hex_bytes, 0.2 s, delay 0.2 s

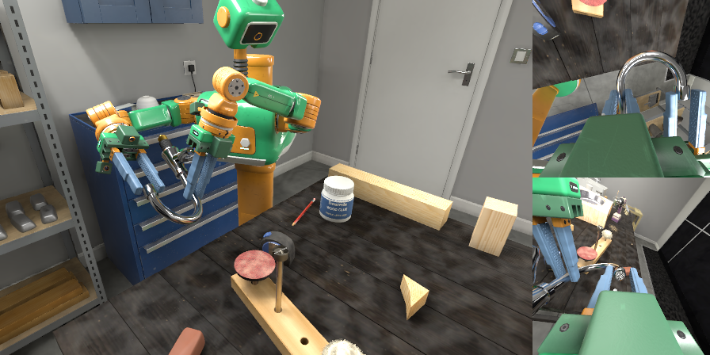R -208 268 492, 60 35 -72, -66 -30 -69, 31. L -143 316 555, -35 93 -11, -65 -33 -68, 15. Camera 473, 1 45 89, 100 -1 0

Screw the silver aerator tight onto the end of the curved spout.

7F87F27FB8927E53999D1800800800800800800FFF
